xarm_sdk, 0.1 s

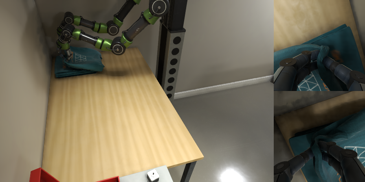R 716 -210 974, 0 0 -100, -99 16 0, 2, tips 0 -14 145, 12 4 146, -12 5 147. L 704 19 972, 0 0 -100, 89 -46 0, 2, tips 0 14 143, 12 -5 146, -12 -4 146. Base. Camera 498 1365 1716, -19 -75 -64, -97 23 1
right.set_servo_cartesian([716.0, -210.0, 973.8, 179.8, -0.1, -99.2])
right.set_gripper_position(12)
right.move_thumb(0.0, -14.4, 144.7)
right.move_index(11.5, 3.8, 146.3)
right.move_middle(-11.5, 5.3, 146.8)
left.set_servo_cartesian([704.4, 19.4, 972.4, -179.7, -0.1, 62.5])
left.set_gripper_position(10)
left.move_thumb(0.0, 13.8, 143.5)
left.move_index(11.5, -5.3, 145.9)
left.move_middle(-11.5, -4.3, 146.0)
base.move(0.0, 0.0, 0.0)

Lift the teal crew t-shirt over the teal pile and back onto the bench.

right.set_servo_cartesian([731.1, -208.6, 958.8, 180.0, 0.0, -99.1])
right.set_gripper_position(0)
right.move_thumb(0.0, 18.9, 124.7)
right.move_index(11.5, -21.5, 131.1)
right.move_middle(-11.5, -21.4, 131.1)
left.set_servo_cartesian([719.6, 20.8, 957.4, -180.0, -0.2, 63.0])
left.set_gripper_position(0)
left.move_thumb(0.0, -16.2, 126.1)
left.move_index(11.5, 19.7, 131.3)
left.move_middle(-11.5, 20.3, 131.2)
base.move(-0.1, 0.2, 0.0)
